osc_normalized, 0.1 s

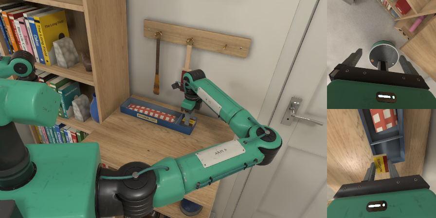R 536 -488 73, -1 0 -100, 83 -55 -1, 36. L 485 128 164, 0 0 -100, 0 -100 0, 110. Base. Camera -296 -261 744, 80 -10 -59, -9 -99 5

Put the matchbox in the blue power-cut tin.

[0.048, 0.009, 0.003, 0.006, -0.002, 0.024, 0.39, 0.000, 0.000, 0.000, 0.000, 0.000, 0.000, -1.00, 0.000, 0.000, 0.000]
